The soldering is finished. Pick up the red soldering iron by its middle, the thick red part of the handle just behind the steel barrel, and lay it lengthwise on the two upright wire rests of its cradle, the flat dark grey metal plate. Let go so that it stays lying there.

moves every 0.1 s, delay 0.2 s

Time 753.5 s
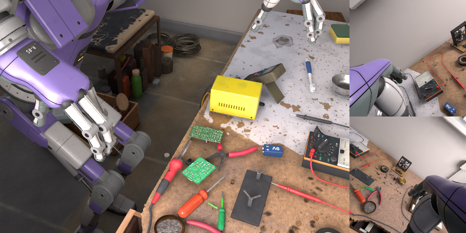C539 R463585347500600500592500461096t515488623i521606624m504606625r487607622e380538397 L555588424500600500408500539096t515512623i521394624m504394625r487393622e534567505

hold
Lm500502500
Li498500500m500519499r500511501
Li496500500m500544485r500542494
Li495500500m501554462r502563467
Lm502539457r503549448
Li498500500m502516471r502521457
Lm501503489r501502478
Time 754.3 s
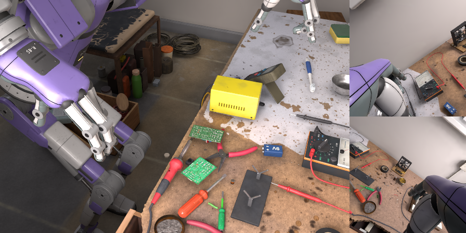C539 R463585347500600500592500461096t515488623i521606624m504606625r487607622e380538397 L555588424500600500408500539080t515512623i517394624m505441607r488440612e534567505

Lm500501494
Li500501500m500500495r500499497
L494504497t500494502i500506502
L486510492t500489501i500511501
L476516486t500489501i500515501
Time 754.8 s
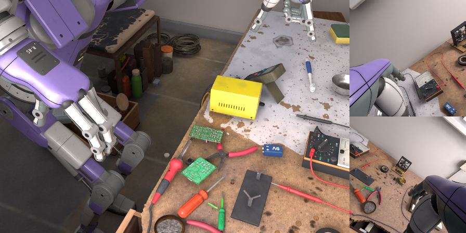C539 R463585347500600500592500461096t515488623i521606624m504606625r487607622e380538397 L555588424500600500408500539071t515512623i515395624m506457576r490460567e534567505

L469521482500501500500t500489500i500511500
L463525479t500489500i500510500e496505481
L461527477500501500500t500489500i500511500e493498481
L460527477500501500500t500489500i500511500e491497478
L461526478500501500500t500490500i500511500e491504475
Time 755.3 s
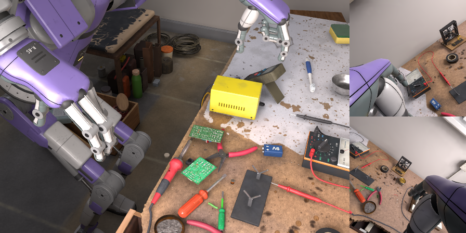C539 R463585347500600500592500461096t515488623i521606624m504606625r487607622e380538397 L542597417500600500408500540046t515496625i515413626m506456574r490459566e533570498

L461527478500502500500t500490500i500505500e490507473
L461528478t500491500i500506500e487502473
L462529478500501501500t500498499i500507499r500500499e485501473
L462530478500501501500t501489497i502517496m500500497r500500497e483504471
L463532479500501500500t500499500i500502500m500500501r500501500
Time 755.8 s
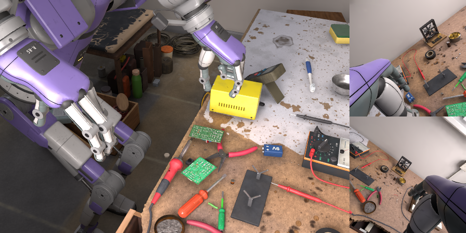C539 R463585347500600500592500461096t515488623i521606624m504606625r487607622e380538397 L520612404501600500409501542023t515479625i515427626m506456574r490459566e527571484

L465532480500501500500t500491499i500505499m500500499r500500499
L468536482500501500500t499503501i498492501m500500502r500500502
L472539484i499494501m500500501r500500501e485526477
L480537488499501500500e490529484
L490531494e497530493
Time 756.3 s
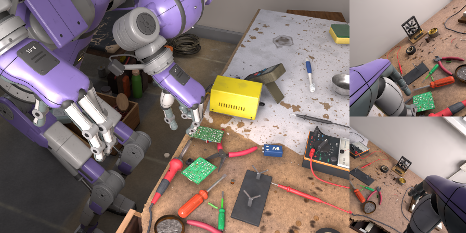C539 R463585347500600500592500461096t515488623i521606624m504606625r487607622e380538397 L501630394500600501410500543011t515472623i516436624m506456573r490460565e518577469

L497521499e499522496
L500509500e501510500
hold
hold
L500501500
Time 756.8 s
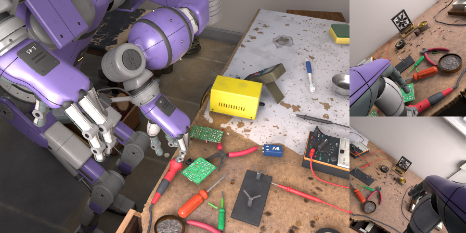C539 R463586347500600500592500461096t515488623i521606624m504606625r487607622e380539397 L495644391500600500410500544018t515476624i515430625m506456574r490460566e515589464

L501509499e500512500
L501518498e499523499
L500524498e498527499
L500525499e498529501
L500520500e498523501
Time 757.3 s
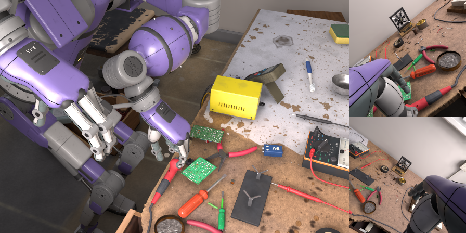C539 R463586347500600500592500461096t515488623i521606624m504606625r487607622e380538397 L496649390500600500410500544018t515476624i515430625m506456574r490460566e515594464

L500515500e498517501
L500512500e498514501
L500509500e498512501
L500505500
hold
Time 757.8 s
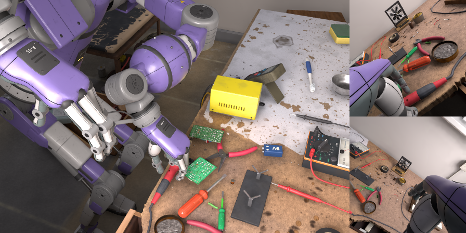C539 R463585347500600500592500461096t515488623i521606624m504606625r487607622e380538397 L495658390500600500410500544018t515476624i515430625m506456574r490460566e514605465

hold
Lt500497500i500503500
Lt500495500i500505500
Li500505500
Lt500496500i500505500
Lt500496500i500505500
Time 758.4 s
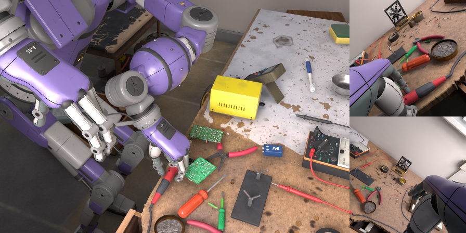C539 R463585347500600500592500461096t515488623i521606624m504606625r487607622e380538397 L495659390500600500410500544013t515473624i515434626m506456574r490460566e514607465

Li500506500
Lt500496500i501506500
Lt500496499i501506498
Lt502485495i503516494m500500497r500499498
Lt503474489i505525488r500500497
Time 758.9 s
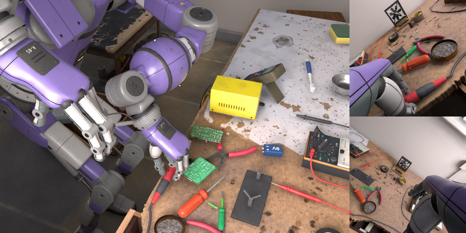C539 R463585347500600500592500461096t515488623i521606624m504606625r487607622e380538397 L495659390500600500410500544007t515470624i515439626m506456574r490460566e514607465

L500499500t503471488i505527487m500500497r500500497
L500493500i505527487m500500497r500500497
L500485500m500500497r500500497
L501474500m500500497r500500497
L503465500i504528487m500500497r500499497e503480499
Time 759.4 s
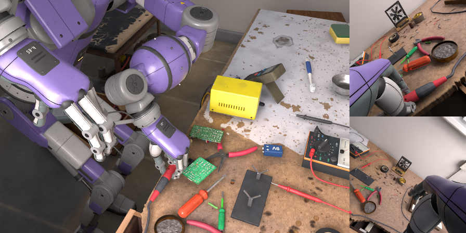C539 R463585347500600500592500461096t515488623i521606624m504606625r487607622e380538397 L495657390500600500410500544003t515467624i516441625m506456570r490459562e514607465

L509459498499499501500e506465501
L518458496497499501500t504473489m500500497r500499497e509456505
L531465492495499502500e512468511
L542476489493498503500m500500497r500499498e514486515
L548489488492498504500e514499515
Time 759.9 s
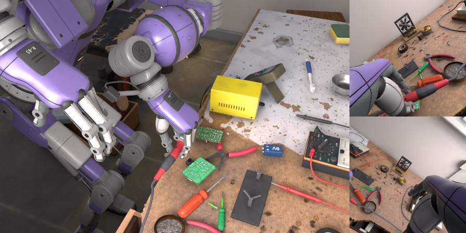C539 R463586347500600500592500461096t515488623i521606624m504606625r487607622e380538397 L501637388499600497410501543003t515467624i517441626m507456566r490458557e516592466

L551497487492498504500e512505514
L552501487492497503500t505473489m500499499r500499500e509508511
L551504487493498503500e506509507
L546513488495499502500e502512502
L540520489496499501500e499514499
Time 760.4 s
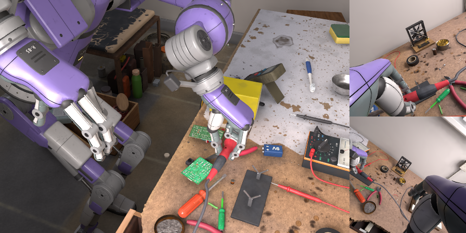C539 R463585347500600500592500461096t515488623i521606624m504606625r487607622e380538397 L527633381493598484408500539004t515467624i517441626m507455563r490457556e523590473

L523524493e498513499
L509524497
L501516499
L500507500
hold
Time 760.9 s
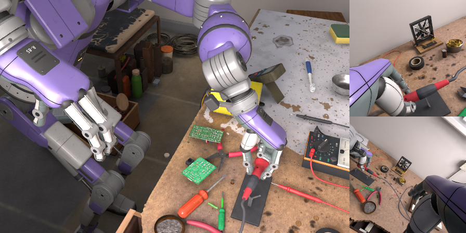C539 R463585347500600500592500461096t515488623i521606624m504606625r487607622e380538397 L541643377491597480408499539004t515467624i517441626m507455563r490457556e522597472

hold
L500508500499498501500
L501515500498496501500
L501516500498497501500t506473489
L500513500
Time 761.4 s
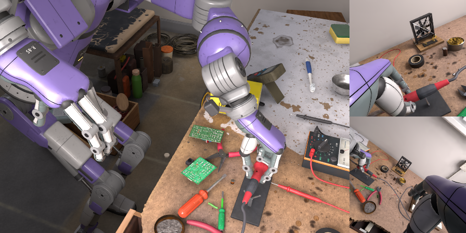C539 R463585347500600500592500461096t515488623i521606624m504606625r487607622e380538397 L541646377491597478407499537004t515467624i517441626m507455563r490457556e522598472

L500510501
L500507500
hold
hold
hold
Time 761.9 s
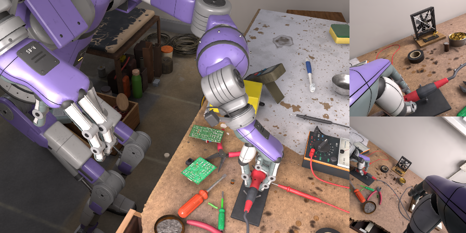C539 R463585347500600500592500461096t515488623i521606624m504606625r487607622e380538397 L541652377491597477406499535004t516467624i517442625m507455563r490457556e522602473

Lt502485496i501514495
Lt500499500i500500501
Lt500501500i500499500
Lt501501500i501499500
Lt500501499i500498499
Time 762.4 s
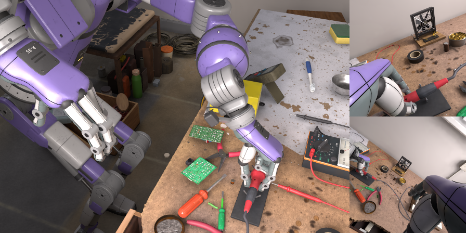C539 R463585347500600500592500461096t515488623i521606624m504606625r487607622e380538397 L541652377491597477406499535006t516469624i516440626m507455563r490457556e522603473

Lt500502499i500497499
Lt499508500i499491500m500501504r500502504
Lt499513500i499486500m500501506r500501505
Lt500511501i499487500m500500506r500501505
Lm500500506r500501505
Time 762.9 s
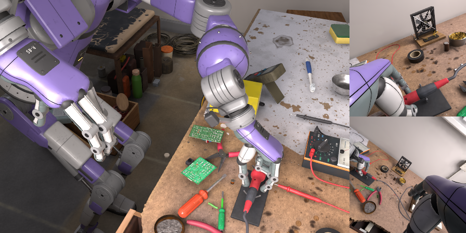C539 R463585347500600500592500461096t515488623i521606624m504606625r487607622e380538397 L541652377491597477406499535016t515475624i516433625m507456565r490458558e522603473

Lt500502500m500500505r500501504
Lm500501504r500501504
hold
hold
L500497501
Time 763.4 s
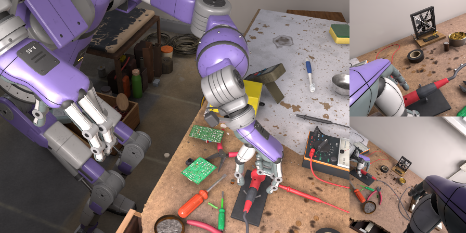C539 R463585347500600500592500461096t515488623i521606624m504606625r487607622e380538397 L541652376491597477406499535029t515483624i515423625m507457574r490459566e522603473

L501492502
L502485504
L501477506
L499470509
L496466511e508480508
